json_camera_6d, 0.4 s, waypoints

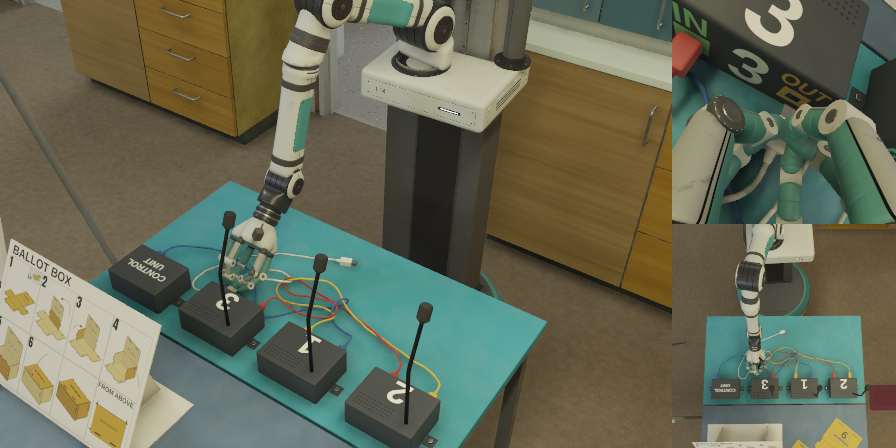R -224 129 1814, -43 90 -7, -61 -24 76, 7, tips 0 -10 141, 8 -3 140, 7 7 141, -2 13 143, -12 -11 144. Base. Camera 2053, -1 -78 -63
{"arm": {"position": [-0.224, 0.129, 1.814], "rotation": [-0.664, -0.372, -0.649, -0.608, -0.236, 0.758], "gripper": 0.007, "thumb": [0.000, -0.010, 0.141], "index": [0.008, -0.003, 0.140], "middle": [0.007, 0.007, 0.141], "ring": [-0.002, 0.013, 0.143], "little": [-0.012, -0.011, 0.144]}, "base": [0.000, 0.000, 0.000]}

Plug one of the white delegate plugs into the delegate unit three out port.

{"arm": {"position": [-0.232, 0.136, 1.806], "rotation": [-0.658, -0.380, -0.650, -0.612, -0.234, 0.756], "gripper": 0.000, "thumb": [0.000, -0.001, 0.135], "index": [-0.005, 0.002, 0.130], "middle": [-0.005, -0.006, 0.129], "ring": [0.006, -0.008, 0.128], "little": [0.007, 0.004, 0.129]}, "base": [0.000, 0.000, 0.000]}
